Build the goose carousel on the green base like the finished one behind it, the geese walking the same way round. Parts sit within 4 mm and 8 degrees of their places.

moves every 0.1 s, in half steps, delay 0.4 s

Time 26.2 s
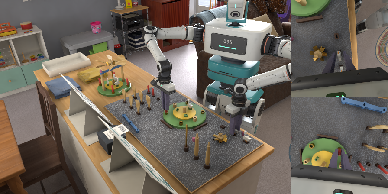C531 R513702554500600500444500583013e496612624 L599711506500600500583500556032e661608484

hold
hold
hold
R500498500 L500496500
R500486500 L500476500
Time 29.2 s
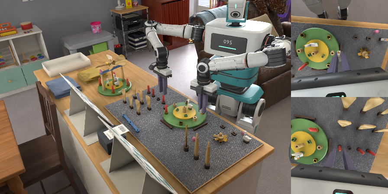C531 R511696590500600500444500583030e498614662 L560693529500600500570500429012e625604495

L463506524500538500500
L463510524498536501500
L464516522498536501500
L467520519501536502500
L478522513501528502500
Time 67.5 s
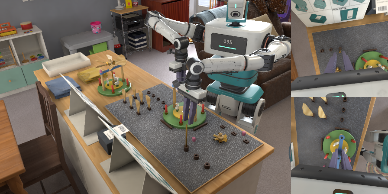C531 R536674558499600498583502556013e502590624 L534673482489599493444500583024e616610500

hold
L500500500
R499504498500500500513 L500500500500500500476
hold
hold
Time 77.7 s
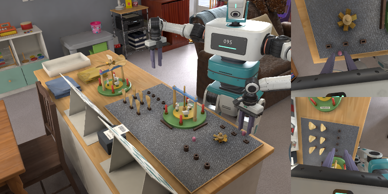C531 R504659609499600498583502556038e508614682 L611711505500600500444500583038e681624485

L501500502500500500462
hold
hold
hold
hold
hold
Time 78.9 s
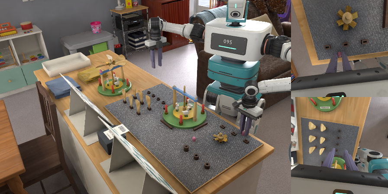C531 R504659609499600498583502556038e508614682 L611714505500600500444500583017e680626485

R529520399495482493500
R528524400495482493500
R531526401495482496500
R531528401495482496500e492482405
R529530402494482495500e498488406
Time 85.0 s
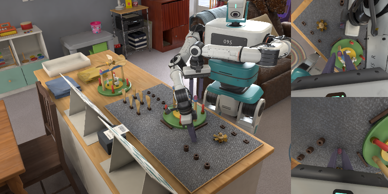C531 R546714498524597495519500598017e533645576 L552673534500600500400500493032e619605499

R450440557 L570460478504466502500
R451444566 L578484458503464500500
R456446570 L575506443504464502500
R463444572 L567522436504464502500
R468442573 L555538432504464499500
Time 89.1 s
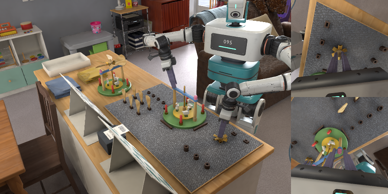C531 R527672570524597495519500598032e495627644 L578707497489599505457500410014e658623483

R428516509507538510500 L471404542501538504500
R427532507507536510500 L466408548502538506500
R431538507507536510500 L463410552502538506500
R435542509508536511500 L461416559501538504500e451460514
R438546509506536513500 L455424565501536504500e447462518
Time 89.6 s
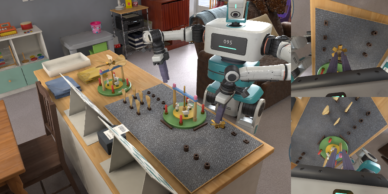C531 R515666572517598494541498591022e495624646 L574686503487599508437498422014e657616483

R440548508505536511500 L450434572502536506500e440468522
R444550507507536510500 L449442577500538507500
R462544505506530508500 L445452582500538507500
R480534502503520508500 L443462586502538506500
R491518501501510504500 L441476587502536506500
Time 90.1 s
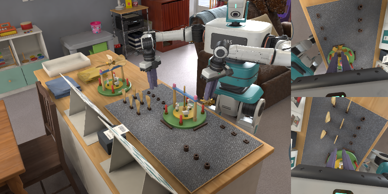C531 R496678574506600497570498572022e495625649 L563663519487598513413495450014e645605486

L443486586500534507500
R500500500 L452494570500530507500
L465498551501522504500
L484500526
L496502508501502502500
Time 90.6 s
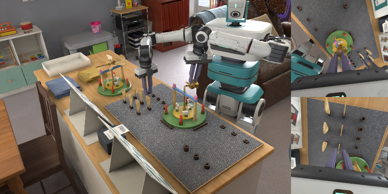C531 R489687574501600500583500556022e495628649 L547652542487597519402490484014e625600496

hold
hold
R498528501
R498558501
R498568501
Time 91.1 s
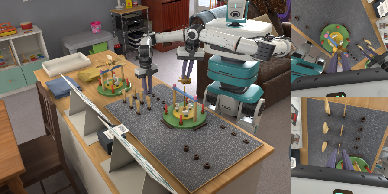C531 R489687574500600500583500556022e495628649 L541652552487597521401487498014e615600503

R500564500
R502550499
R502534499
R500516500
hold
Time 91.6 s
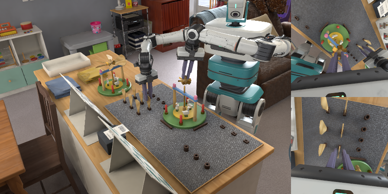C531 R488698575501600500583500556022e496631649 L541652552487597521401488498014e615600503

R500500500
R500500500500500500478
hold
hold
hold
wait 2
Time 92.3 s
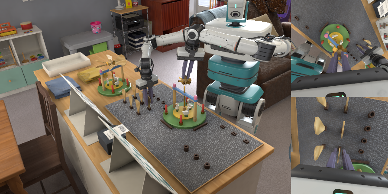C531 R488705575500600500583500556022e496634649 L541652552487597521401488498014e615600503

R500496500
R500472500
R500446500499502498500
R507440500495508486500
R516444499490512475500
R522450497487514470500
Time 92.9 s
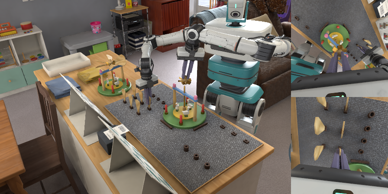C531 R488704575500600500583500556003e496634649 L541652552487597521401488498014e615600503

R528452498485516469500
R532452500487516468500
R533452499487516468500
R533452499485516469500
R533452499485516469500
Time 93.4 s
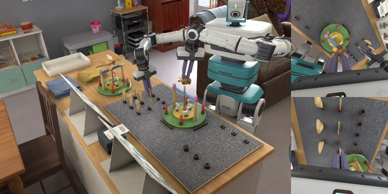C531 R492688574518598491587488548003e496630654 L541652552487597521401488498014e615600503

R536452499485516469500 L500498500
R535452498487516470500
R537452496488516469500
R537452496487516468500
R535452495485516469500
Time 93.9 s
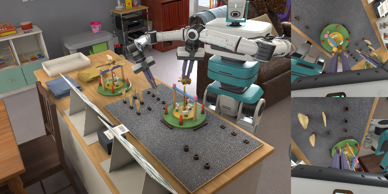C531 R502675574544586474587467537003e498628662 L541652552487597521401488498014e615600503

R537454494485516469500
R539456492485516469500
R539456490485516469500
R541462486485516469500
R539470480485516469500
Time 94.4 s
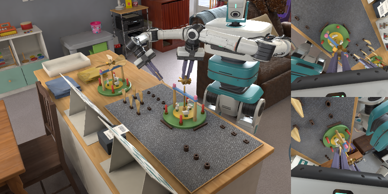C531 R512661573561566455579447529003e502627672 L541652552487597521401488498014e615600503

R533482477485514469500
R522492480488514472500
R509498489493510483500
hold
hold
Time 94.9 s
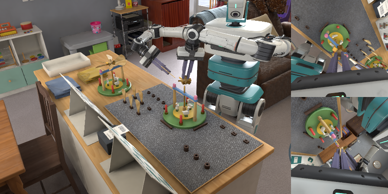C531 R522651570568542440566430527003e506625679 L541652552487597521401488498014e615600503

R504502495
R508502490
R509502491
R505502494
R507502493
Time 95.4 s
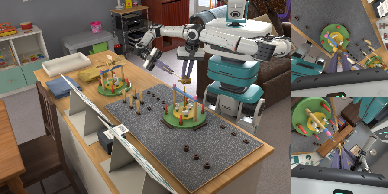C531 R525650567568528433558423526003e507625681 L541652552487597521401488498014e615600503

R507502493
R505502497
R502502499
hold
R500500500
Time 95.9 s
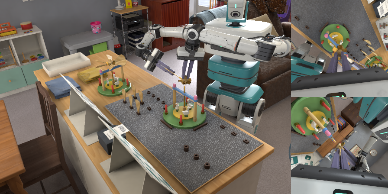C531 R527651565569529433558423527003e506626680 L541652552487597521401488498014e615600503

R502500499
R509504491
R516506484498500501513
R512506489
R505502497500500500500
hold
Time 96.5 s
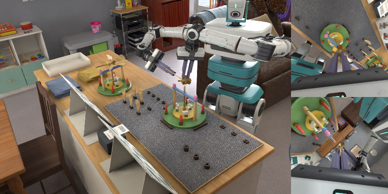C531 R527651564568529433558423526003e506626680 L541652552487597521401488498014e615600503

L500500500
hold
R497498502
R483492517
R465486534
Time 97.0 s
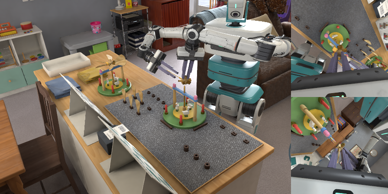C531 R530652562568528433558423527016e506627679 L541652552487597521401487498014e615600503

R450480550
R441476558501498502506
R445486551506492513500
R454500539512486524500 L500500500500502500500
R457514530513484530500 L499500498498516501500
R458524524515484531500 L500500500497530502500
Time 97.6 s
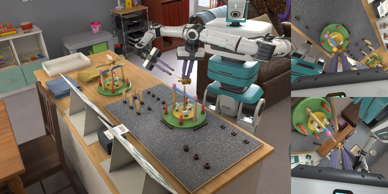C531 R523649569568529433558423527016e508624682 L541652552487597521401487498014e615600503

R459530521515484531500e479504471 L500500500495534503500
R459534521515484531500 L500500500495534503500
R459538519513484532500 L500498500495536503500
R461542518515484531500 L502498499495536503500
R463542516515484531500 L500500500495534503500
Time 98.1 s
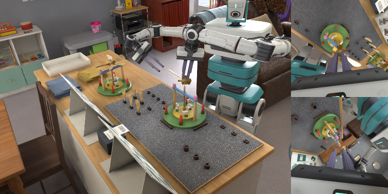C531 R509650579567549444571435527022e506625679 L541652552489597521401487509014e614600504

R461542515515484531500 L500500500495534503500
R461544515515484531500 L502500499495536503500
R463544514515484531500 L499500498495536503500
R465544512513484530500 L500500500495534503500
R463544514513484530500 L500500500497534502500
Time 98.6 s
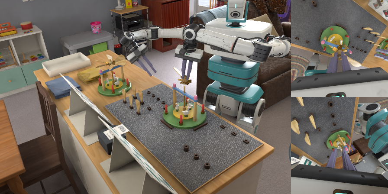C531 R498661585556574462583454532022e502625671 L541652552493598520411485543014e612601506

R463544514515484531500 L500500500497536502500
R463542514513484532500 L500500500495532503500
R465542512513484532500 L500500500497520502500
R466542511515484531500
R474538508513484530500
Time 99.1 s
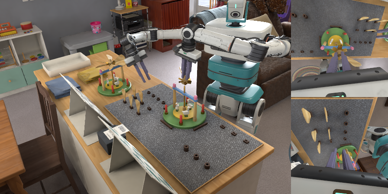C531 R487673588536591480588475541022e499627666 L541652551496598517431485571014e610602508

R483528507512486528500
R492514506508492519500
R498502501
hold
hold
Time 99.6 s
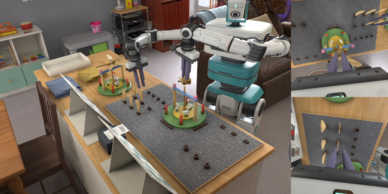C531 R478685591508600496585495553022e499628664 L541652551498599516444486581014e609602509

R500528500
R498558501
R498570501
R500564500
R500548500
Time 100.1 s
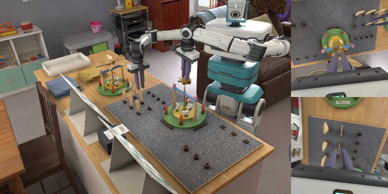C531 R477687592500600500583500556022e499628664 L541652551498599516443486581014e609602509

R500534500
R500518500
hold
hold
R500498500500498500478
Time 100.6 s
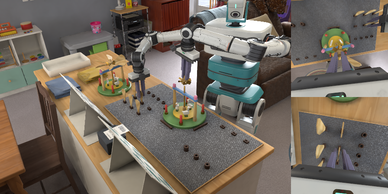C531 R476703592500600500583500556022e499632664 L541652551497599516443486581014e609602509

hold
hold
hold
hold
hold
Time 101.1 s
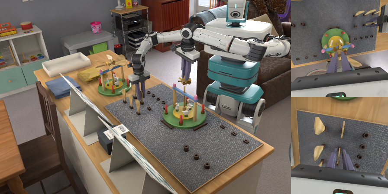C531 R476705592500600500583500556022e499633664 L541652551498599516443486581014e609602509

R502496499
R500472500
R502446499499502498500
R511436495494508485500
R523440491491512472500
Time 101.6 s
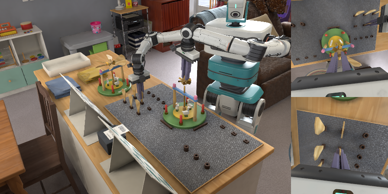C531 R476705592500600500583500557003e499633664 L541652551498599516443486581014e609602509

R531446485487514468500
R538448481487516468500
R542448480489516466500e500486503
R546450478489516466500e501488504
R546452478487516468500e503498508
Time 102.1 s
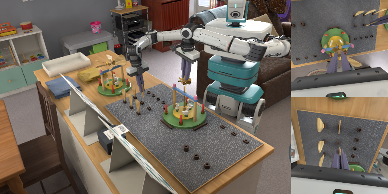C531 R480690591514599494585491551003e499630664 L541652551498599516443486581014e609602509

R547454477486514466500
R546452475486514466500
R546452475487516468500
R548452474487516468500
R548452474486516466500
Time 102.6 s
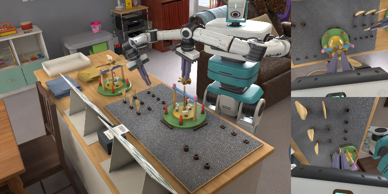C531 R492676585542588478586469540003e499628665 L541652551497599516443486581014e609602509

R547454472486516466500
R547454472487514468500
R547456472487514468500
R547458470486516466500
R549464468486516466500
